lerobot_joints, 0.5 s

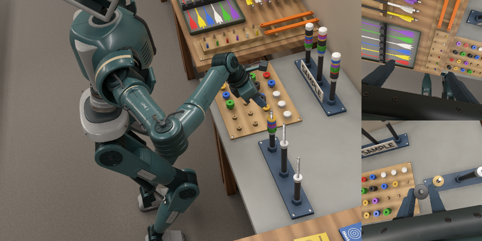R joints 120 76 -113 127 -103 72 54, 442 -305 997, 48 1 -88, 0 -100 -1, 28. L joints 136 38 -123 69 -57 102 -156, 507 303 1176, 0 0 -100, 0 -100 0, 110. Torso joints 361. Base. Camera 139 -1327 2049, 3 70 -72, 97 -20 -16
{"right_j1.pos": 119.6, "right_j2.pos": 75.9, "right_j3.pos": -113.1, "right_j4.pos": 127.5, "right_j5.pos": -103.5, "right_j6.pos": 71.9, "right_j7.pos": 53.8, "right_grip.pos": 26, "left_j1.pos": 136.2, "left_j2.pos": 37.9, "left_j3.pos": -122.6, "left_j4.pos": 68.9, "left_j5.pos": -57.1, "left_j6.pos": 101.8, "left_j7.pos": -155.9, "left_grip.pos": 100, "t1.pos": 360.6, "forward.pos": 0.0, "left.pos": 0.0, "turn_left.pos": 0.0}

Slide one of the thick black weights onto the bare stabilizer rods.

{"right_j1.pos": 119.2, "right_j2.pos": 79.1, "right_j3.pos": -111.7, "right_j4.pos": 120.8, "right_j5.pos": -101.0, "right_j6.pos": 71.6, "right_j7.pos": 43.5, "right_grip.pos": 15, "left_j1.pos": 136.2, "left_j2.pos": 37.9, "left_j3.pos": -122.7, "left_j4.pos": 68.9, "left_j5.pos": -57.1, "left_j6.pos": 101.8, "left_j7.pos": -155.9, "left_grip.pos": 100, "t1.pos": 360.7, "forward.pos": 0.0, "left.pos": 0.0, "turn_left.pos": 0.0}
